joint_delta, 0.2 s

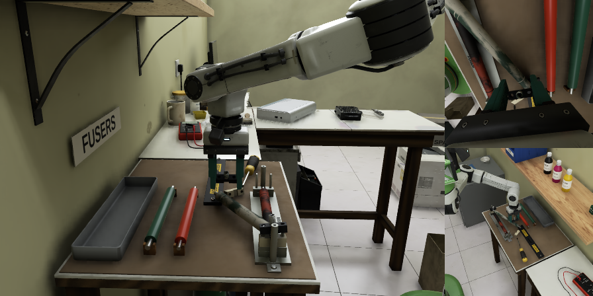R joints -66 78 110 97 -76 -72 53, 743 111 73, -1 -1 -100, 100 3 -1, 47. Torso joints 423. Base. Camera 700 874 398, 6 -95 -31, -100 -7 0

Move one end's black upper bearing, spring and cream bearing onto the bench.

R512464522453536525517490 B500500499
